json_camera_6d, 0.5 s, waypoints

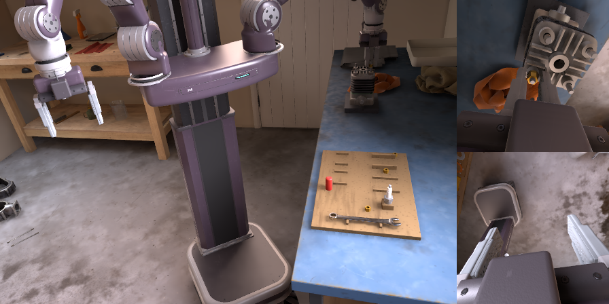R -347 -64 854, 13 85 51, -92 29 -26, 94. L 563 -351 1479, 13 85 51, -98 2 21, 20. Base. Camera 706, -13 -85 -51
{"right": {"position": [-0.347, -0.064, 0.854], "rotation": [0.370, 0.441, -0.818, -0.920, 0.294, -0.257], "gripper": 0.094}, "left": {"position": [0.563, -0.351, 1.479], "rotation": [-0.171, 0.529, -0.832, -0.977, 0.017, 0.211], "gripper": 0.020}, "base": [0.000, 0.000, 0.000]}

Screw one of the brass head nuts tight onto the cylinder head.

{"right": {"position": [-0.347, -0.064, 0.854], "rotation": [0.370, 0.441, -0.818, -0.920, 0.295, -0.257], "gripper": 0.094}, "left": {"position": [0.562, -0.351, 1.479], "rotation": [0.839, 0.185, -0.512, -0.530, 0.494, -0.689], "gripper": 0.020}, "base": [0.000, 0.000, 0.000]}
